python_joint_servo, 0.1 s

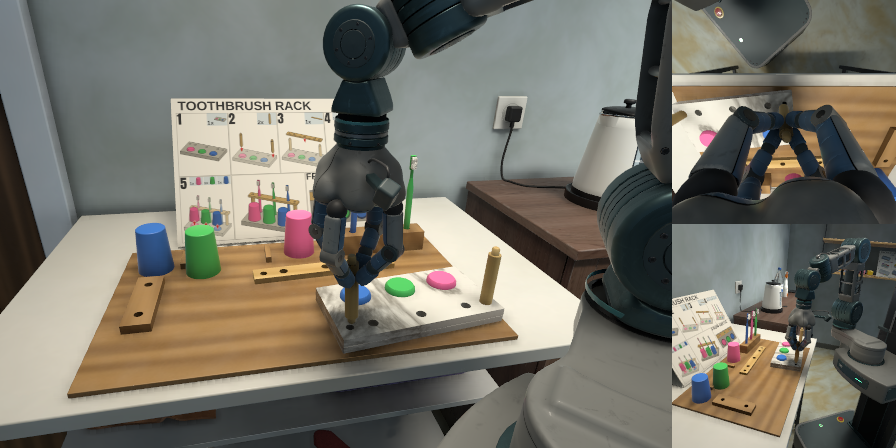R joints 86 -103 1 120 0 59 9, 362 -79 882, 0 0 -100, 99 13 0, 12, tips 0 -13 157, 16 0 157, 0 17 157, -14 0 156. Torso joints 487. Base. Camera 87 300 1147, 58 -71 -40, -77 -64 3
arm.servo_j([1.506, -1.798, 0.015, 2.097, 0.002, 1.028, 0.162])
arm.gripper.move(0.012)
arm.move_thumb(0.000, -0.013, 0.157)
arm.move_index(0.016, 0.000, 0.157)
arm.move_middle(0.000, 0.017, 0.157)
arm.move_ring(-0.014, 0.000, 0.156)
torso.move(0.487)
base.move(0.000, 0.000, 0.000)

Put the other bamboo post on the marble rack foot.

arm.servo_j([1.526, -1.794, 0.008, 2.114, -0.029, 1.000, 0.165])
arm.gripper.move(0.000)
arm.move_thumb(0.001, 0.001, 0.150)
arm.move_index(-0.009, 0.000, 0.142)
arm.move_middle(0.003, -0.008, 0.142)
arm.move_ring(0.006, 0.000, 0.144)
